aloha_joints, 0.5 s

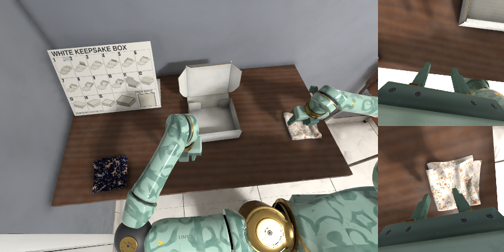R joints 106 19 -82 103 -143 122 37, 538 -47 55, 16 -4 -99, 3 -100 5, 54. L joints 127 99 -84 129 -132 141 -23, 360 436 125, 0 0 -100, 0 -100 0, 50. Torso joints 140. Base. Camera 121 408 764, 50 2 -87, -1 -100 -2
[2.214, 1.734, -1.470, 2.258, -2.309, 2.466, -0.401, 0.45, 1.859, 0.340, -1.432, 1.798, -2.497, 2.137, 0.653, 0.49, 0.140, 0.000, 0.000, 0.000]

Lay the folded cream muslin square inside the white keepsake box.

[2.214, 1.734, -1.470, 2.258, -2.309, 2.466, -0.401, 0.45, 1.798, 0.330, -1.459, 1.798, -2.540, 2.084, 0.690, 0.49, 0.140, 0.000, 0.000, 0.000]
